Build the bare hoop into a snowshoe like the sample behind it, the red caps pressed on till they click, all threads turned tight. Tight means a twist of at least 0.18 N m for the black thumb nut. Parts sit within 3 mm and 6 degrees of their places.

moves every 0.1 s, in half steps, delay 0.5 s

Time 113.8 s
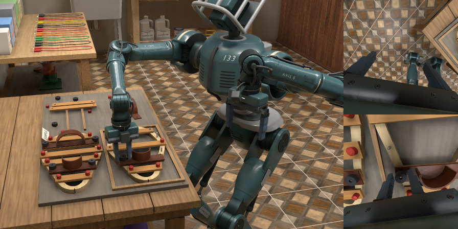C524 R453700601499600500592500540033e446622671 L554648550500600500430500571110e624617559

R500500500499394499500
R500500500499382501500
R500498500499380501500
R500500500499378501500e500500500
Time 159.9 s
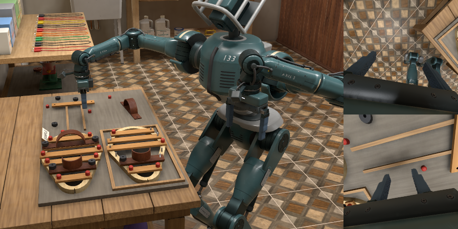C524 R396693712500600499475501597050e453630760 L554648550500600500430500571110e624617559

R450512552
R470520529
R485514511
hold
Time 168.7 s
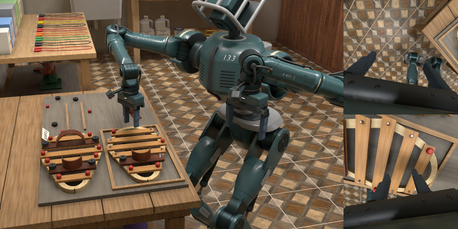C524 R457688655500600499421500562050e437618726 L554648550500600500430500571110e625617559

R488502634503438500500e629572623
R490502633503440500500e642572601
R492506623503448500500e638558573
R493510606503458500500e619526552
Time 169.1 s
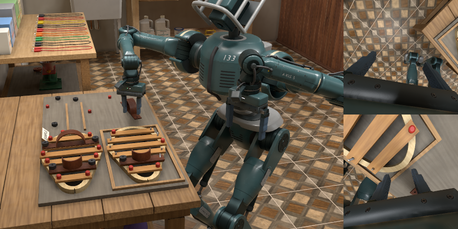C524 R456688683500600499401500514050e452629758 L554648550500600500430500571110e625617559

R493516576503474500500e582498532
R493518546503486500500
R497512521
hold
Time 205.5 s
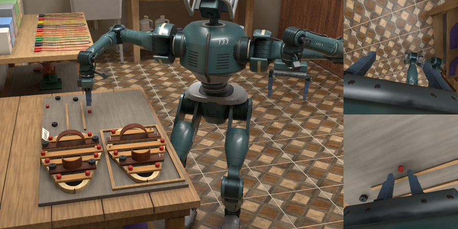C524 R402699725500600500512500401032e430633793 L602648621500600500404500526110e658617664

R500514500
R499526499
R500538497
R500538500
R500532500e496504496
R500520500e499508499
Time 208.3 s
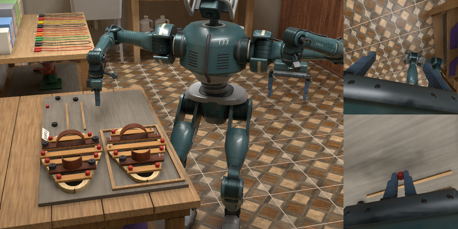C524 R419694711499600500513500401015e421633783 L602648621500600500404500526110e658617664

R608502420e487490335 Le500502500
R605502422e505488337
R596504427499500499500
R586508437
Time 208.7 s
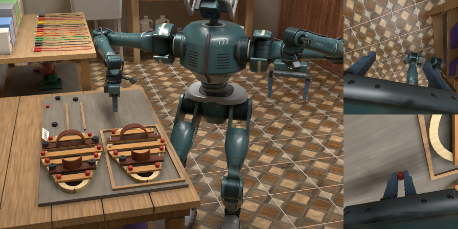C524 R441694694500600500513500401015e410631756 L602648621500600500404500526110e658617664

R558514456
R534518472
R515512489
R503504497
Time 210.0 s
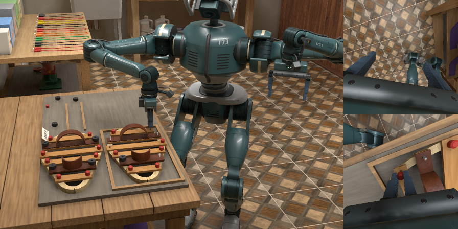C524 R474698668500600500513500401015e414631709 L602648621500600500404500526110e658617664

hold
hold
R500508500
R500514500
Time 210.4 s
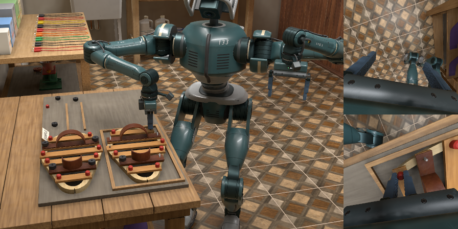C524 R474701667500600500513500401015e414632708 L602648621500600500404500526110e658617664

R500518500
R499522499
hold
R499516499
R497506500
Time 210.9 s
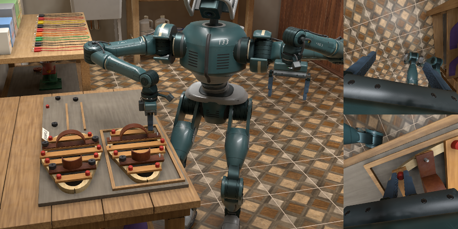C524 R475702667500600500513500401015e414632708 L602648622500600500404500526110e658617664

R497498500
R499496499
R500496500
hold
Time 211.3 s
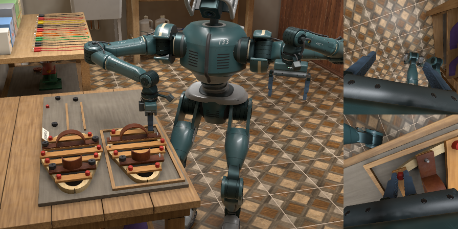C524 R475702667500600500513500401015e414633708 L602648622500600500404500526110e658617664

hold
R500498500500500500510
hold
hold
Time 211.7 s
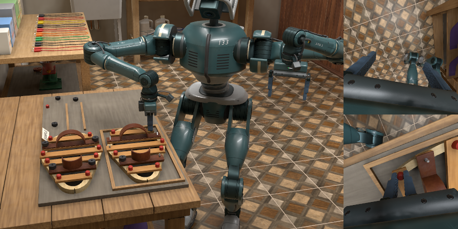C524 R474702667500600500513500401015e414633708 L602648621500600500404500526110e658617664

hold
R500498500
R499484501
R491472505500500500507e494480514 Le499500499
R461470519500504500500
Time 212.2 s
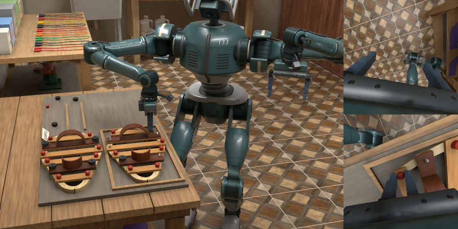C524 R474701667500600500513500401025e414632708 L602648621500600500404500526110e658617664

R431476537500506500500
R408486550500508500500
R395494556500512500500
R389498559501514501500
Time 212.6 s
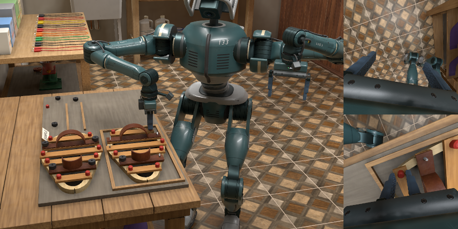C524 R474698668500600500513500401030e413630710 L602648621500600500404500526110e658617664

R389500562501514501500
R388500560501516501500
R390500560501516501500
R389500562501516501500e534510601
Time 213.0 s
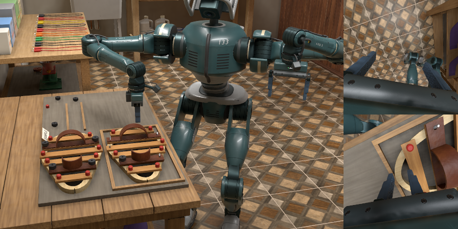C524 R456695678501600500506500400032e408630735 L602648621500600500404500526110e658617664

R389500562501516501500
R390500560501518501500
R390500560501518501500
R389498559500518503500e525506542
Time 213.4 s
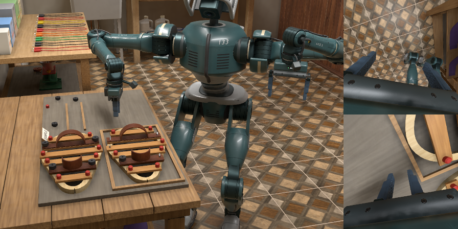C524 R432695691501600500495500400032e411631762 L602648621500600500404500526110e658617664

R389498559500518503500e518506529
R390500560500516500500e514508522
R390500560500516500500
R392500559501516501500
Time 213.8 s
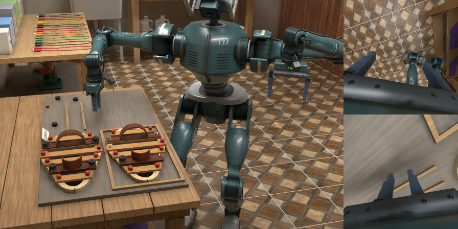C524 R409695705501600500482500402032e418632778 L602648621500600500404500526110e658617664

R391500558501516501500
R392500556500514503500e488502481
R394502555500512503500e483504472
R402508550501510501500e481500464
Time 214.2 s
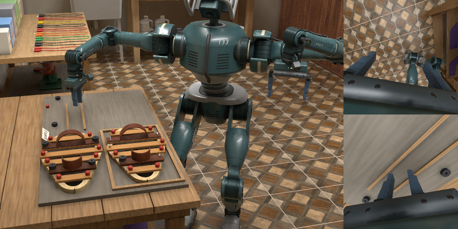C524 R386695718501600500470500405032e421634783 L602648621500600500404500526110e658617664

R417512542501508501500e475496458
R443516527500506503500e481498466
R465520515
R486512505
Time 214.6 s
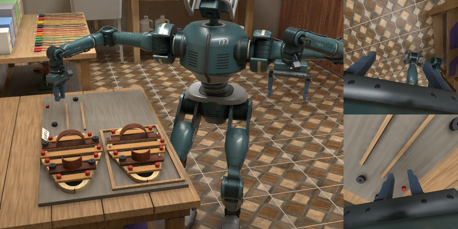C524 R362695732501600500460500408032e419634779 L602648621500600500404500526110e658617664

hold
R500500497
hold
hold
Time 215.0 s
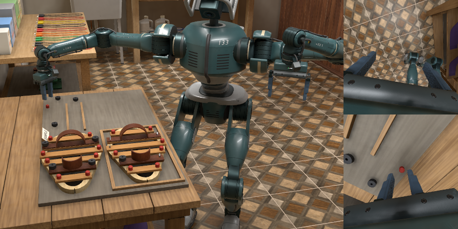C524 R349698739500600500456500410032e415633772 L602648621500600500404500526110e658618664

hold
R501502499
hold
hold
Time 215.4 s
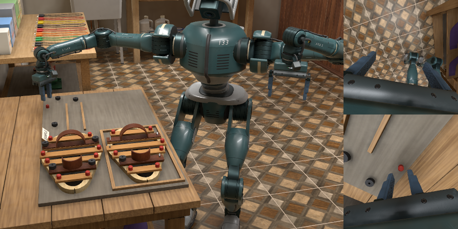C524 R349699739500600500456500410032e415633772 L602648621500600500404500526110e658617664

hold
R500510500
R500522500
R501532499
R501538499
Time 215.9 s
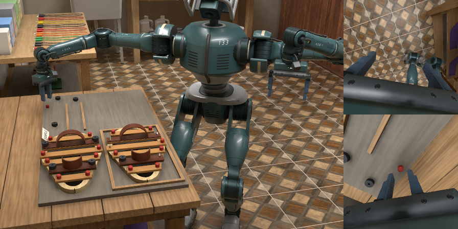C524 R349699739500600500456500410032e415633772 L602648621500600500404500526110e658617664

R500534500
R500526500
R500514500
hold
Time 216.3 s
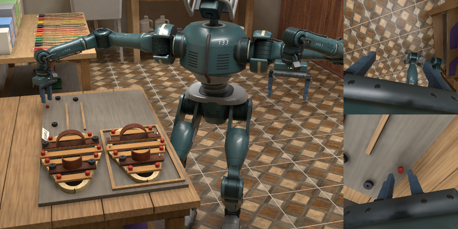C524 R349703739500600500456500410032e415633771 L602648621500600500404500526110e658617664

hold
R500498500500500500468
hold
R500500500
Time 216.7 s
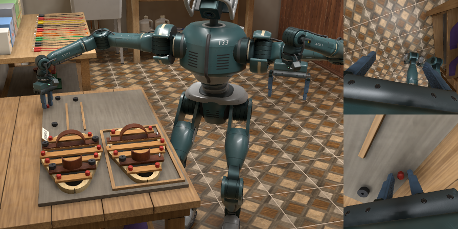C524 R349709739500600500456500410032e414633770 L602648621500600500404500526110e658617664

hold
hold
hold
hold
hold
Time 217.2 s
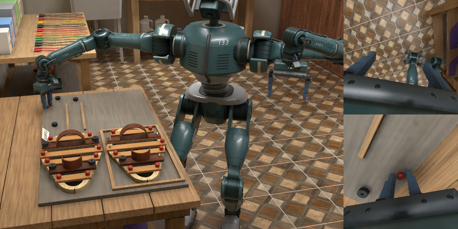C524 R349709739500600500456500410017e414633770 L602648621500600500404500526110e658617664

R500484500
R501464499
R504438496
R512420487
R530416462e506502513
R550422439e504502510
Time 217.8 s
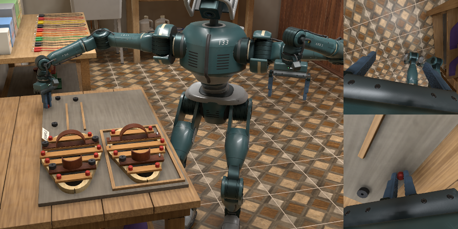C524 R349708739500600500456500410015e414633770 L601648621500600500404500526110e658618664

R564448419
R574476409
R579492402500498497500
R580498404
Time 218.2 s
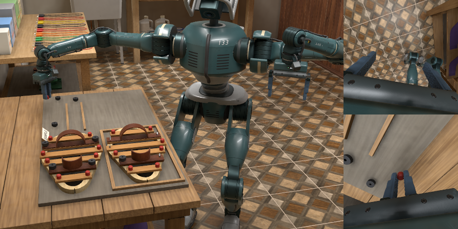C524 R352692735500600500456500410015e416633774 L602648621500600500404500526110e658617664

R580502404
R581502401
R581502401
R580502404
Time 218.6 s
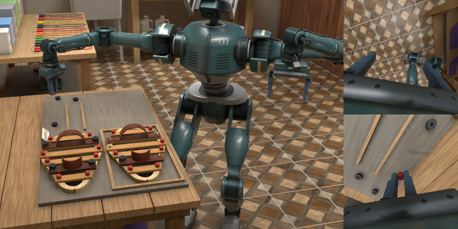C524 R367685715499600500456500410015e415632772 L602648621500600500404500526110e658617664

R580500404
R579500405499500499500
R579500402e489490419 Le500502500
R581500401
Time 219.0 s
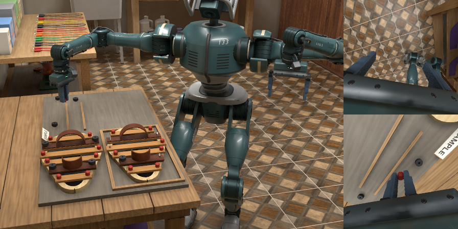C524 R384685694500600501456500410015e411631763 L602648621500600500404500526110e658617664

R579498402
R580502404
R580502404
R580504404499500499500
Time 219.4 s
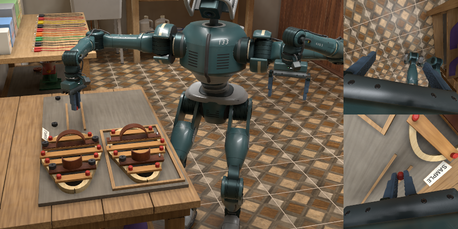C524 R401685673500600501456501410015e408630747 L601648621500600500404500526110e658617664

R580510407e528494402
R579520408e537494400
R567538422e537510413
R550550439e532522437
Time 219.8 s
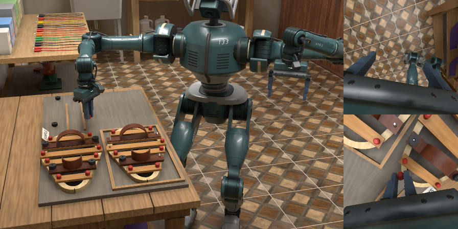C524 R418685652500600501456500410015e409628725 L602648621500600500404500526110e658617664

R529552466e520520463
R509540489
R501522499
hold
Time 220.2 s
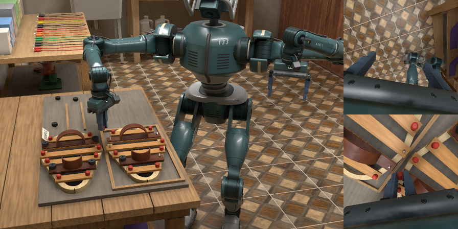C524 R434689633500600501456500410015e416628704 L602648621500600500404500526110e658618664

R500500500
hold
hold
hold
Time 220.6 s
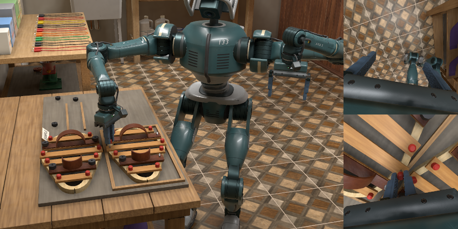C524 R438698628500600500456500410015e419631699 L601648621500600500404500526110e658617664

R499498501
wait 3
R499502499
R499504499
R500510500
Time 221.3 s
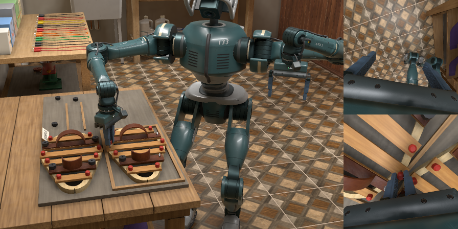C524 R437698628500600500456500410015e419631699 L602648621500600500404500526110e658617664

R500514500
R500514500
R500514500
hold
hold
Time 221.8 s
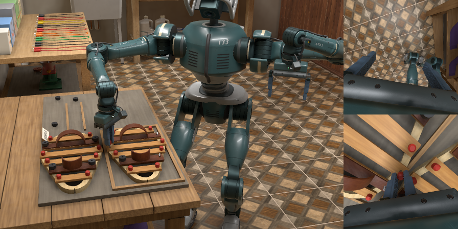C524 R437699628500600500456500410015e419632699 L602648621500600500404500526110e658617664

hold
R500506500
R500512500
R500518500
